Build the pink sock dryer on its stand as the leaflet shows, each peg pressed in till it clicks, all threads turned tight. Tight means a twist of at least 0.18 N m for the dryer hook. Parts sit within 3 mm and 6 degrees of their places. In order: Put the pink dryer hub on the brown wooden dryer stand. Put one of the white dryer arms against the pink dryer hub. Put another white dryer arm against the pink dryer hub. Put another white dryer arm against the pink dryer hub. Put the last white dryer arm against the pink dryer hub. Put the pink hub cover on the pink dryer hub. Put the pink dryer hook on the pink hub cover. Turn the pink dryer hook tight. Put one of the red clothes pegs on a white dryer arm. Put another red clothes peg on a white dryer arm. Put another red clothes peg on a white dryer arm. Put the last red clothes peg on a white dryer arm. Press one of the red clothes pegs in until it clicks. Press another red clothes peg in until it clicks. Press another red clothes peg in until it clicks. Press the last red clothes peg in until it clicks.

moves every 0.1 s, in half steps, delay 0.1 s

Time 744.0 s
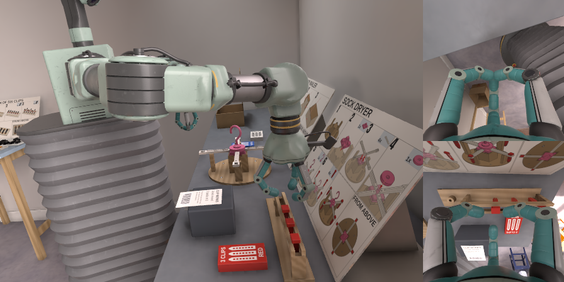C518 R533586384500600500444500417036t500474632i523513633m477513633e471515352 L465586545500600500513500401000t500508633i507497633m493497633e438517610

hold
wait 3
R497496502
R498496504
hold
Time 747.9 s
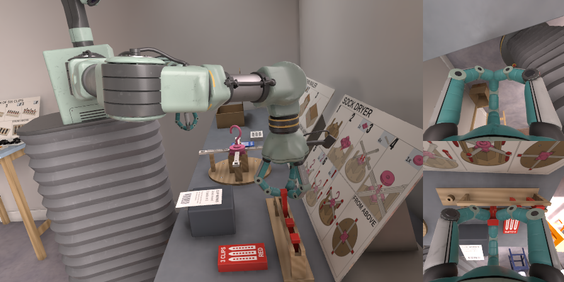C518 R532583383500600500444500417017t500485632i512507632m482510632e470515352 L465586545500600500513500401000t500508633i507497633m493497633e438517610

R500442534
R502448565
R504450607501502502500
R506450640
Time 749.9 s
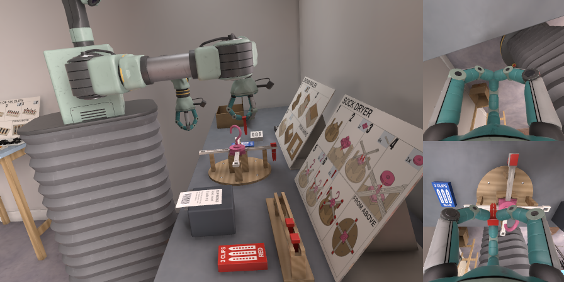C518 R524569495499600501442500419017t500485632i512507632m482510632e512511422 L465586546500600500513500401000t500508633i507496633m493497633e438517610

R466534605
R474534574
R484524540
R491514519
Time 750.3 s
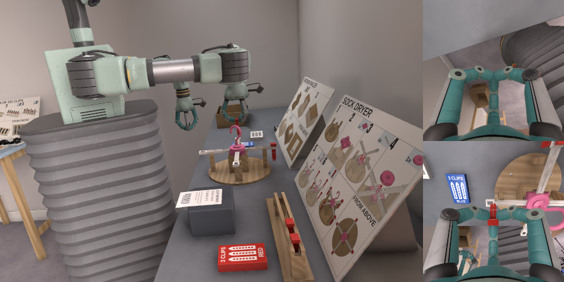C518 R519574512499600501441500419017t500485632i512507632m482510632e511516440 L465586546500600500513500401000t500508633i507496633m493497633e438517610

hold
hold
hold
hold
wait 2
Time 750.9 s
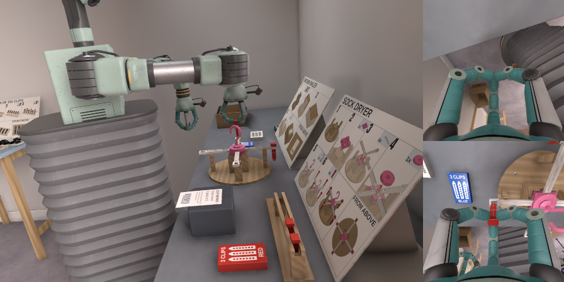C518 R518576513500600501441501419017t500485632i512507632m482510632e511518443 L465586546500600500513500401000t500508633i507496633m493497633e438517610

R498496494
hold
hold
R499498496
hold
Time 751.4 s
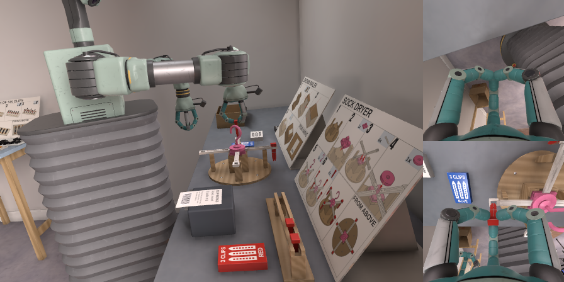C518 R518575513500600501441501419017t500485632i512507632m482510632e511518442 L465586546500600500513500401000t500508633i507496633m493497633e438517610

hold
R498510497500502503500
R499522496501502504500i497497498m502498499
R500538497
R499548498
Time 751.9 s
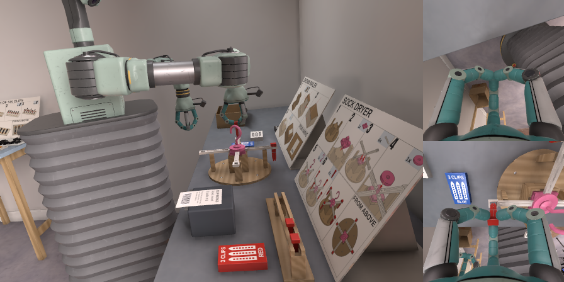C518 R518578513498600501441500420017t500485632i512506632m481510632e511519442 L465586546500600500513500401000t500508633i507496633m493497633e438517610

R496556498
R494558499
R494552499
R496542498
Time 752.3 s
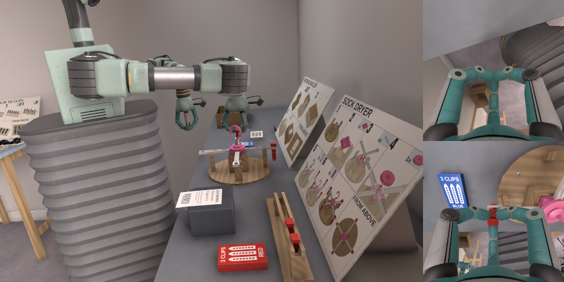C518 R518586513497600501441500420017t500485632i512506632m481510632e510524442 L465586546500600500513500401000t500508633i507496633m493497633e438517610

R496528498
Ri498498498m501498499
R498504497t500501500i499499500m500499500
Rt500499500i501500500m499500500
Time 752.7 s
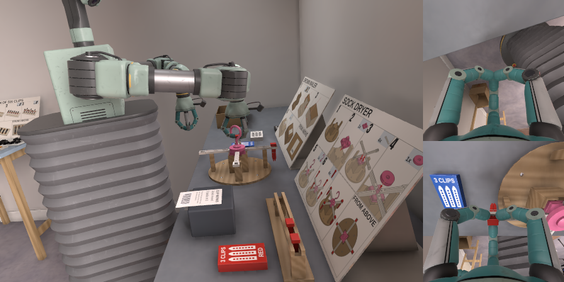C518 R518591513498600501441500420017t500485632i512506632m481510632e509528442 L465586546500600500513500401000t500508633i507496633m493497633e438517610

Rt500498500i502501500m498501500
Rt500496500i503502500m497502500
Rt500495500i504503500m496503500
Rt500495500i506504500m498502500
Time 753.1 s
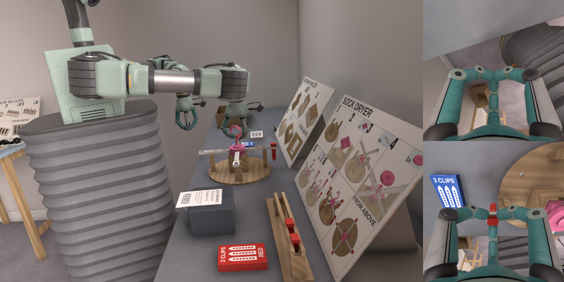C518 R518591513498600501441500420023t500482633i515507632m479511633e509528442 L465586546500600500513500401000t500508633i507496633m493497633e438517610

Ri505504500m501500500
Rt500498500m503499500
hold
hold
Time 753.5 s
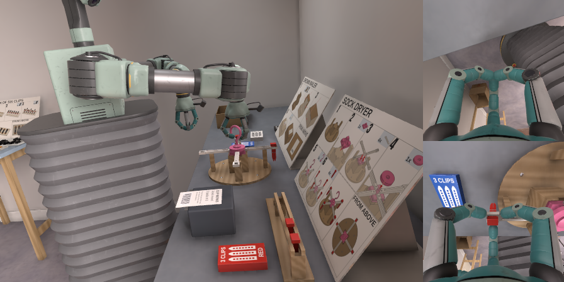C518 R518591513498600501441500420030t500478633i520511632m479512633e509528442 L465586546500600500513500401000t500508633i507496633m493497633e438517610

hold
R499486498
R498472494
R501452480 Lm505502497
R501436460t500497500i502502500m497501500
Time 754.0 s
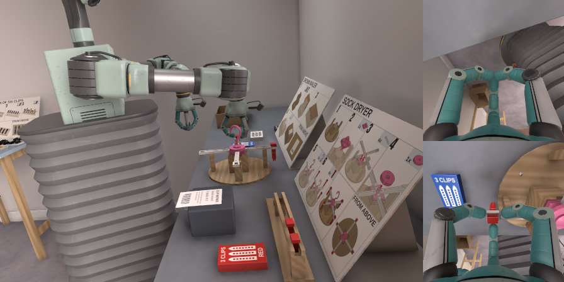C518 R518589513498600501441500420030t500477633i520511632m480512632e510527442 L465586546500600500513500401000t500508633i507496633m493497633e438517610

R506418432
R507410409e511448419
R508412404m499501500e507450409
R506422408e503454417
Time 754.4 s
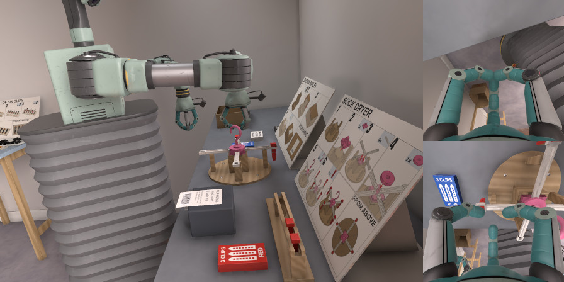C518 R519577503498600502441500420035t500475633i522513632m477512633e511520434 L465586546500600500513499401000t500508633i507497633m493497633e438517610

R505432411498498501500e499456422
R506434408e495460420
R508432387
R511430363
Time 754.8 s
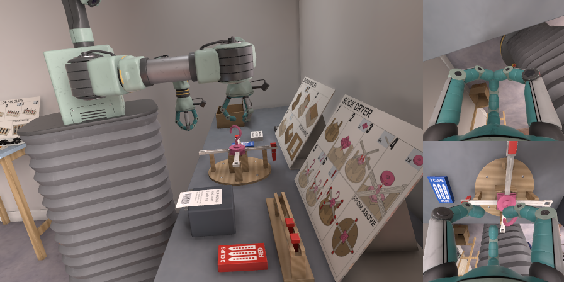C518 R520567489498600501441500419036t500474633i522513632m477513633e511513420 L465586546500600500513500401000t500508633i507497633m493497633e438517610

R512438340499500498500
R513448327499498498500
R514464322
R513474320
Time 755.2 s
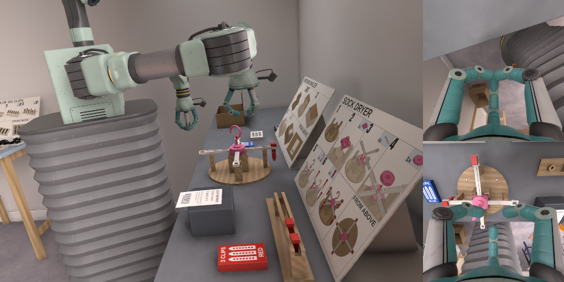C518 R523558465499600501441500419036t500474633i522513632m477513633e507507399 L465586546500600500513500401000t500508633i507497633m493497633e438517610

R513486320
R513494320
R514502319
R514508319499498498500 Lm505501497
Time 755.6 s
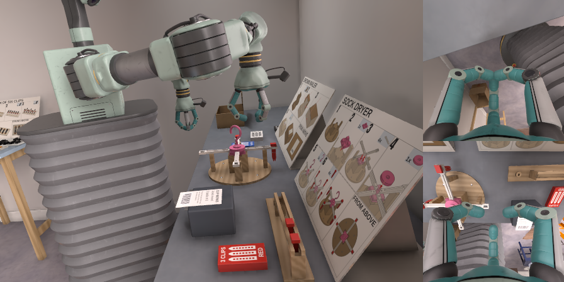C518 R525556437499600501442500419036t500474633i522513632m477513633e495504377 L465586546500600500513500401000t500508633i507497633m493497633e438517610

R513520320
R513532324
R513546334
R511556348
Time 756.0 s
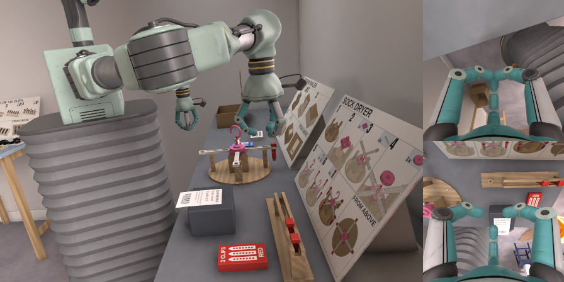C518 R528559409499600501443501418036t500474633i522513632m477513633e480506360 L465586545500600500513500401000t500508633i507497633m493497633e438517610

R509558374
R505556396
R504558412499498498500
R503562414
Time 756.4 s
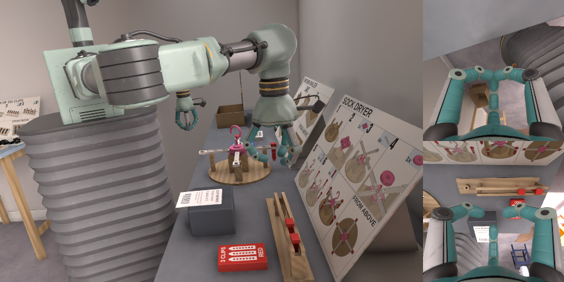C518 R530569389499600501443500418036t500474633i522513632m477513633e470510352 L465586545500600500513500401000t500508633i507497633m493497633e438517610

R505572411
R505578411
R503574424499500498500
R501564443
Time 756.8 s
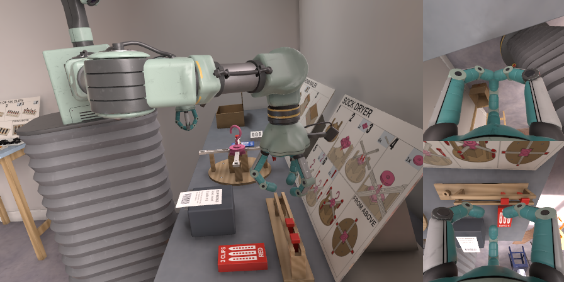C518 R531580376499600501443500418036t500474633i522513632m477513633e466512349 L465586545500600500513500401000t500508633i507497633m493497633e438517610

R499542467
hold
hold
hold
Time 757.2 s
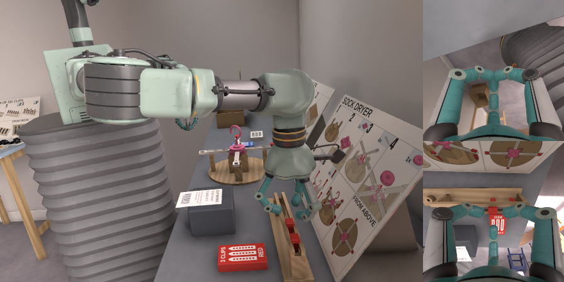C518 R531587370500600501443500418036t500474633i522513632m477513633e465514349 L465586545500600500513500401000t500508633i507497633m493497633e438517610

hold
hold
R498496501
R500496503
R499496506
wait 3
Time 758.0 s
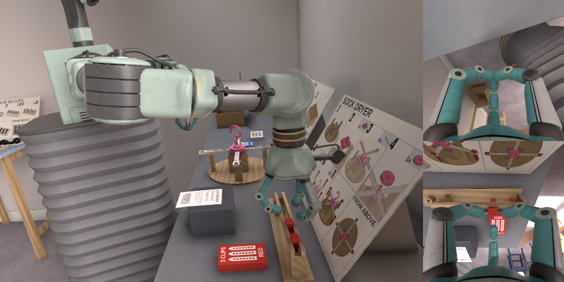C518 R531587370500600501443500418036t500474633i522513632m477513633e465514349 L465586545500600500513500401000t500508633i507497633m493497633e438517610

hold
R498512501
R498528501499498498500
R498540501
R497540502
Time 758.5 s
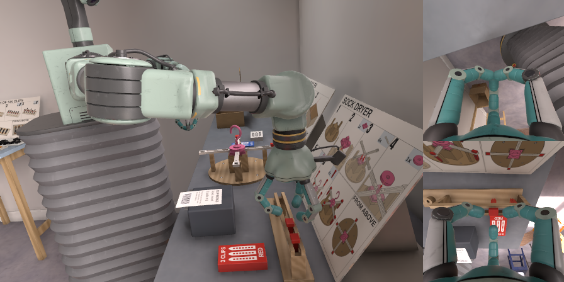C518 R531589370500600500443500417036t500474633i522513632m477513633e465515349 L465586545500600500513500401000t500508633i507497633m493497633e438517610

R497528502
hold
hold
Rt500505500i497498500m504498500
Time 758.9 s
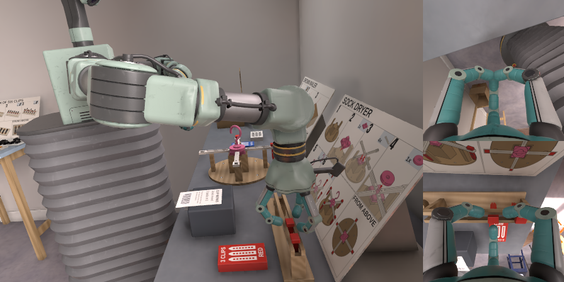C518 R531595370500600500444500417036t500474633i522513632m477513633e466516350 L465586545500600500513500401000t500508633i507497633m493497633e438517610

Ri496497500
Rt500505500m504498500
Rt500503500i496497500m504497500
Rt500503500i496498500m504497500
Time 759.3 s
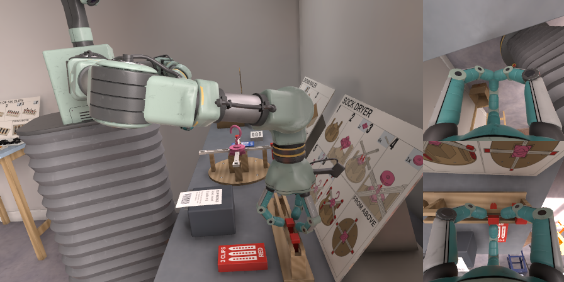C518 R531595370500600500444500417027t500479633i519511632m481511633e466516350 L465586545500600500513500401000t500508633i507497633m493497633e438517610

Rt500503500i496498500m504497500
Rt500503500i496498500m501500500
Rt500504500i496498500m499501500
Rt500500499i498499499m503499499
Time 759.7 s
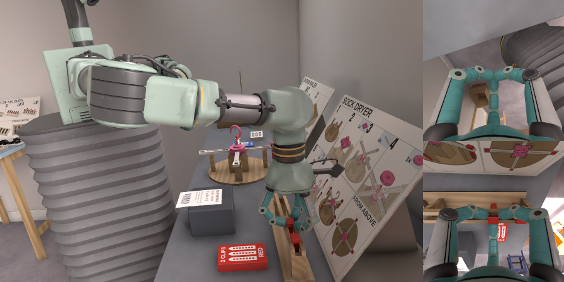C518 R531595370500600500444500417020t500482633i515509633m484509633e466516350 L465586545500600500513500401000t500508633i507497633m493497633e438517610

Rt500502498i496498497m506496497
Rt500501498i497498497m506496497
Rm505498497
hold
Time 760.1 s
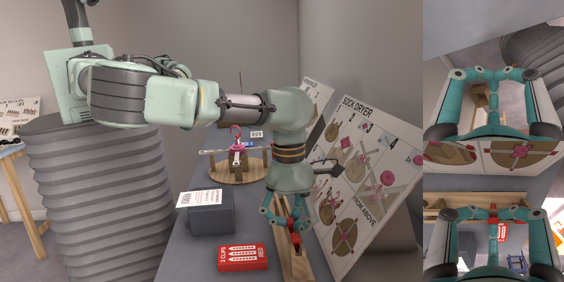C518 R531595370500600500444500417018t500483632i514508632m484508633e466516350 L465586545500600500513500401000t500508633i507497633m493497633e438517610

hold
R498472501m504498498
R498446501
R498420501
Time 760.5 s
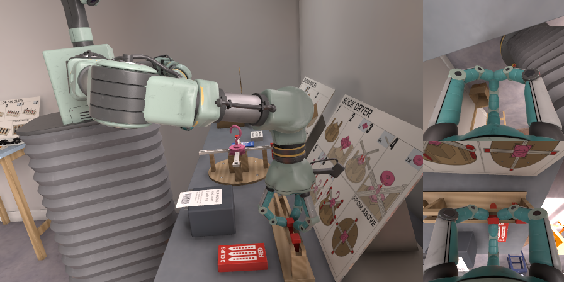C518 R531594370500600500444500417018t500482632i515508632m485509632e466516350 L465586545500600500513500401000t500508633i507497633m493497633e438517610

R498408501
R497416502i496499498m504497498
R496428505
R492444523
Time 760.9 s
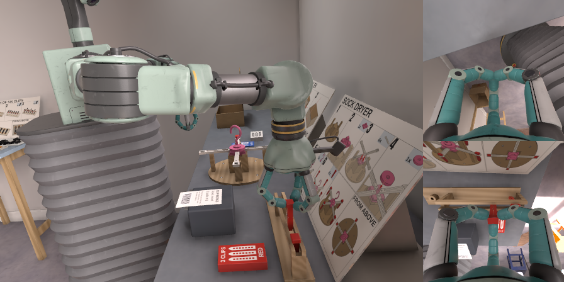C518 R531582370501600500444500417018t500482632i515508632m485508632e464513348 L465586545500600500513500401000t500508633i507497633m493497633e438517610

R486456546m505498497
R476466583t500502499i496498498
R470474617
R463480641500502500500i496498497m505497497
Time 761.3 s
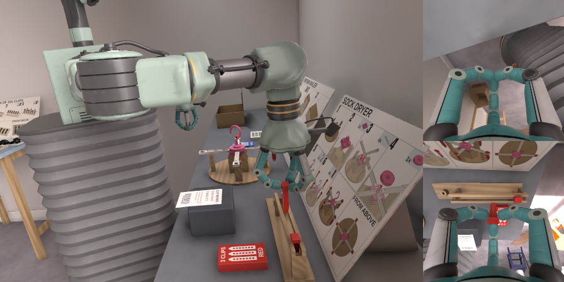C518 R530575376501600500444500417018t500482632i514508632m485508632e464512348 L465586545500600500513500401000t500508633i507497633m493497633e438517610

R457486655t500503498e552494532 Le502502499
R456490660e562492542
R455492662
R456494663
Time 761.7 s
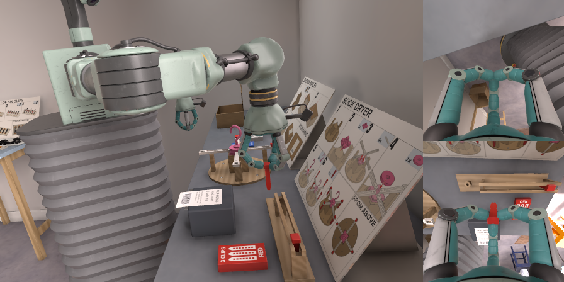C518 R525573398501600500443500418018t500483632i514508631m485508632e471511352 L465586546500600500513500401000t500508633i507497633m493497633e438517610

R454494664503502500500
R456496663
R456496660
R459502646
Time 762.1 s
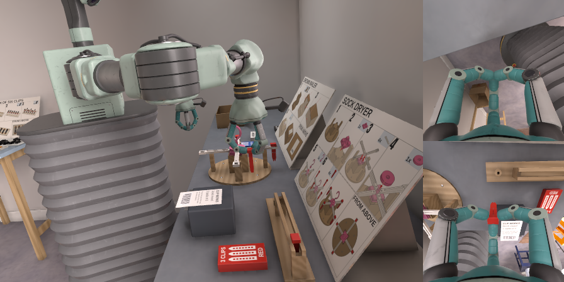C518 R518572424501600500443501418018t500483632i514508631m485508632e483511362 L465586545500600500513500401000t500508633i507497633m493497633e438517610

R462506630500502500500
R470514600
R477518572
R486516542
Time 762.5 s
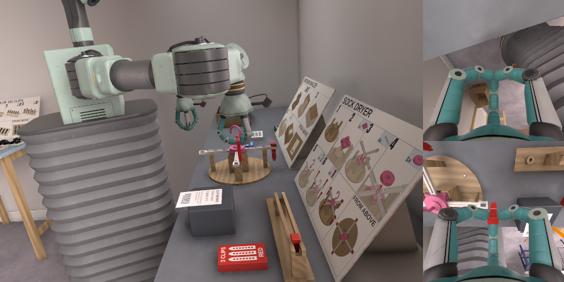C518 R513573445501600500442500418018t500483632i514508631m485508632e495513376 L465586546500600500513500401000t500508633i507497633m493497633e438517610

hold
hold
R498498501502500499500
hold
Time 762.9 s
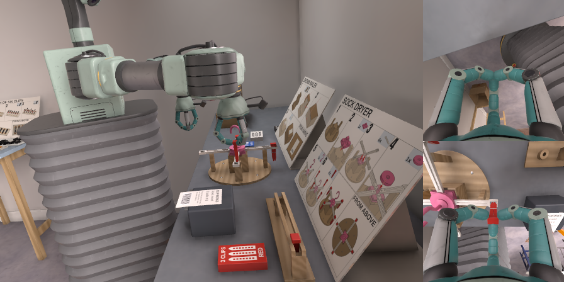C518 R511576450501600500442501419018t500483632i514508631m485508632e498515381 L465586546500600500513500401000t500508633i507497633m493497633e438517610

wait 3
R497498500
hold
hold
R493506497501504502500
R489514498502506503500
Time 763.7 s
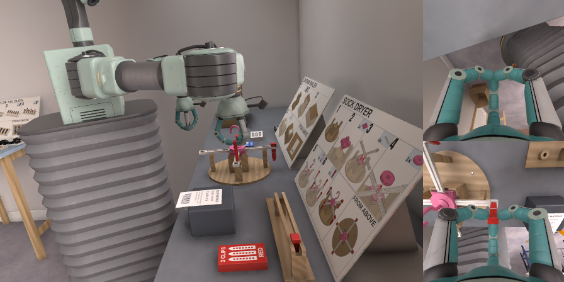C518 R511576450501600501442501419018t500483632i514508631m485508632e498515380 L465586546500600500513500401000t500508633i507497633m493497633e438517610

R489524498502506503500
R493530500
R497538500501502502500
R498546501
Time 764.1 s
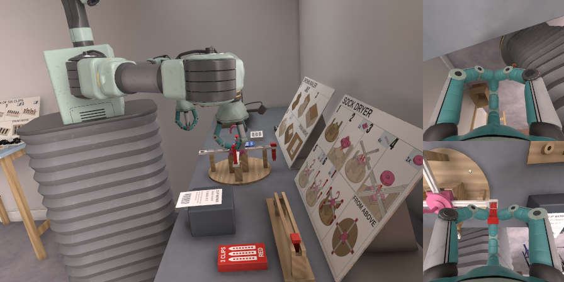C518 R510580450499600502440501420018t500483632i514508631m485508632e497517380 L465586546500600500513500401000t500508633i507497633m493497633e438517610

R500550500
R500550500t500502499i496499498m506496496
R500544500
R500536500
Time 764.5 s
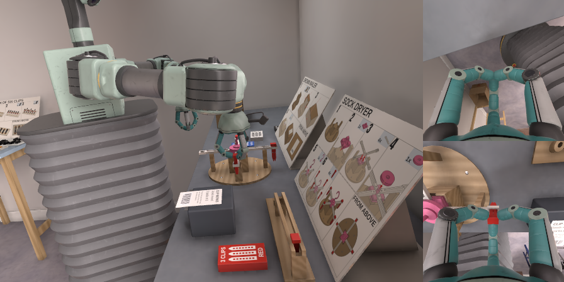C518 R510587450499600502439501420018t500483632i514508631m485508632e497522380 L465586546500600500513500401000t500508633i507497633m493497633e438517610

R499522498
Rt500502499i497499499m504498497
Rt500501500i499500500m502499499
Rt500499500i501500500m499500500
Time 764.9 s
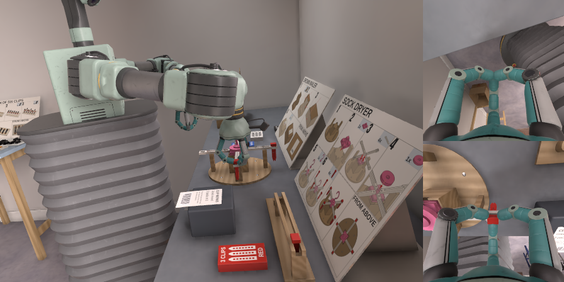C518 R511591450499600502439501420018t500482632i514508632m485508632e497524380 L465586546500600500513500401000t500508633i507497633m493497633e438517610

Rt500498500i502501500m498501500
Rt500496500i503502500m497502500
Rt500496500i503502500m497502500
Ri503502500
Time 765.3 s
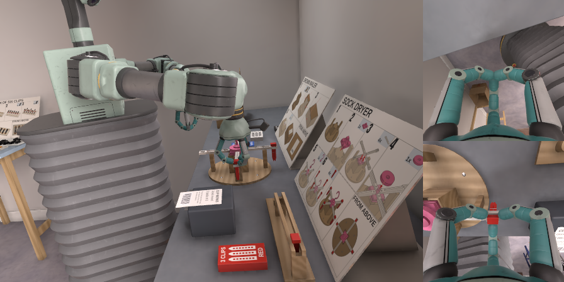C518 R511591450499600502439501420024t500479632i517509632m482509632e497524380 L465586546500600500513500401000t500508633i507497633m493497633e438517610

Rm499501500
Rm499501500
hold
Ri501501501
hold
Rm500501500
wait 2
R498486501
R498476497
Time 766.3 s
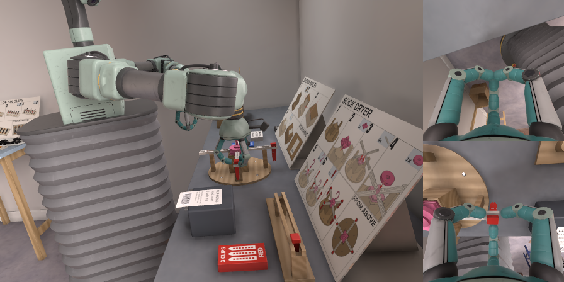C518 R511591450499600502439501420030t500477632i520511633m480512632e497524380 L465586546500600500513500401000t500508633i507497633m493497633e438517610

R502468482
R507466458t500497500i503502500m497501500
R515470421
R521474387499498498500m498501500
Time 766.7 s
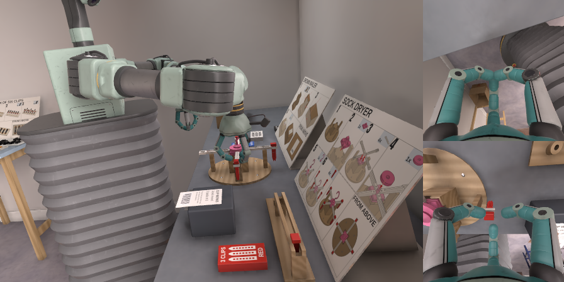C518 R511587446499600502440501420032t500476632i521512633m479512632e496522378 L465586546500600500513500401000t500508633i507497633m493497633e438517610

R529482360
R530488344499496498500
R531492339
R532492338
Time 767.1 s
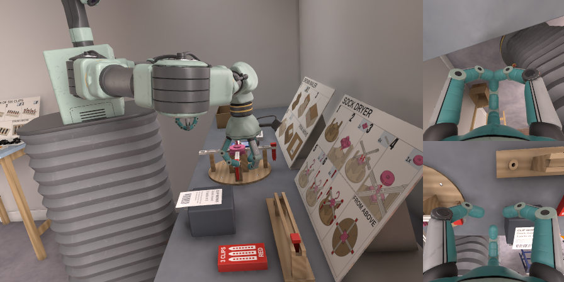C518 R516585425500600502441501420036t500474632i523513633m478513632e485518364 L465586545500600500513500401000t500508633i507497633m493497633e438517610

R532492338497498500500
R532492338497496500500
R532494338
R531494336
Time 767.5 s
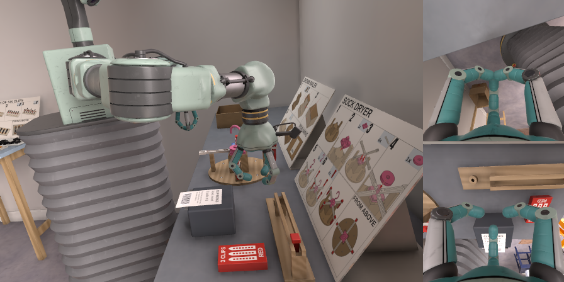C518 R521584400500600501442501419036t500474632i523513633m478513632e472515353 L465586545500600500513500401000t500508633i507497633m493497633e438517610

R532496338
R532498340499498498500
R527502354499496498500
R524506371
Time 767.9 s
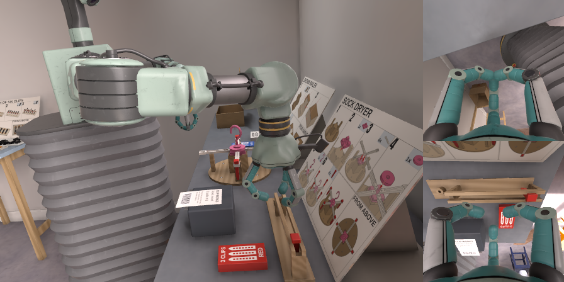C518 R527584375500600501443501418036t500474632i523513633m478513632e463514348 L465586545500600500513500401000t500508633i507497633m493497633e438517610

R517512400
R513516428497498500500
R506514459
hold
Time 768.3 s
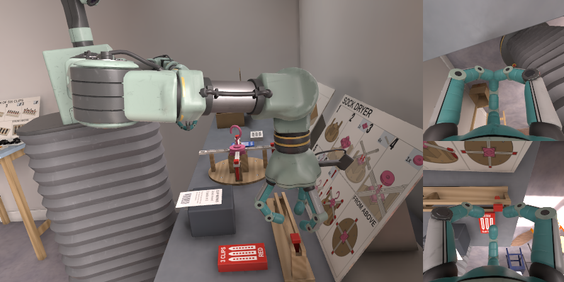C518 R530586359500600501444501417036t500474632i523513633m478513632e461514347 L465586545500600500513500401000t500508633i507497633m493497633e438517610

hold
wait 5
R498496504
hold
hold
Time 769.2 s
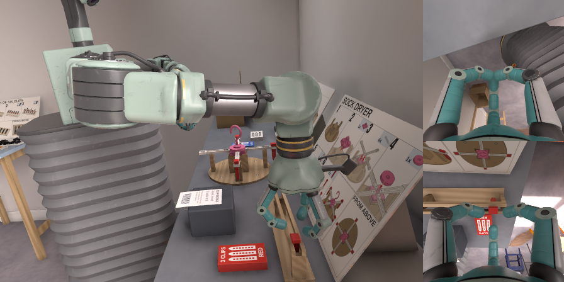C518 R530587358500600500444500417036t500474632i523513633m478513632e462515347 L465586545500600500513500401000t500508633i507497633m493497633e438517610

hold
hold
R498512501
R500530500
R500542500
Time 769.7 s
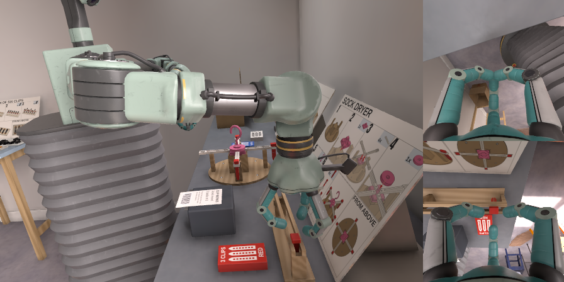C518 R530588358500600500444500417036t500474632i523513633m478513632e462515347 L465586545500600500513500401000t500508633i507497633m493497633e438517610

R500542500
R498528501
hold
hold
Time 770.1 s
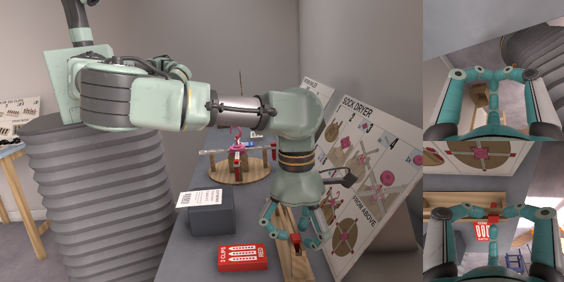C518 R531594358500600500444500417036t500474632i523513633m478513632e463516348 L465586545500600500513500401000t500508633i507497633m493497633e438517610

Rt500505501i496498500m504498500
Rt500506501i496497500
Ri496497500m504498500
Rt500504500i496497500m504498500
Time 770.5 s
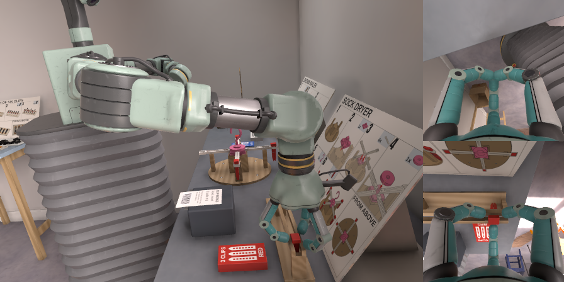C518 R531595358500600500444500417030t500478633i520512633m480511633e463517348 L465586545500600500513500401000t500508633i507497633m493497633e438517610

Ri496498500m504498500
Rt500503500i496498500m504498500
Rt500503500i496498500m499500500
Rt500504500i496498500m499500500
